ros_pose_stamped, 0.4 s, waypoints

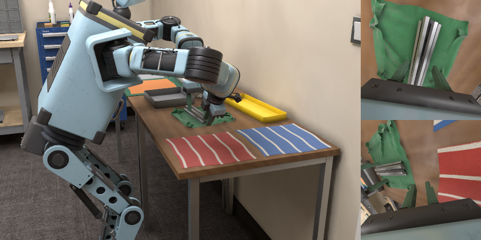R 405 -180 832, -5 53 -85, 7 -84 -53, 23. L 428 8 824, 0 0 -100, -100 -9 0, 59. Base. Camera -146 -1612 1381, 28 90 -34, 95 -30 -1
right_pose: {position: {x: 0.4046, y: -0.1795, z: 0.8322}, orientation: {x: -0.960, y: -0.044, z: 0.016, w: 0.277}}
right_gripper: {position: 0.0234}
left_pose: {position: {x: 0.4282, y: 0.0076, z: 0.8242}, orientation: {x: -0.737, y: 0.676, z: -0.002, w: 0.000}}
left_gripper: {position: 0.0588}
base: {forward: 0.0000, left: 0.0000, turn_left: 0.000}

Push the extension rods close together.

right_pose: {position: {x: 0.4045, y: -0.1794, z: 0.8323}, orientation: {x: -0.960, y: -0.044, z: 0.016, w: 0.277}}
left_pose: {position: {x: 0.4285, y: 0.0080, z: 0.8005}, orientation: {x: -0.737, y: 0.676, z: -0.002, w: 0.000}}
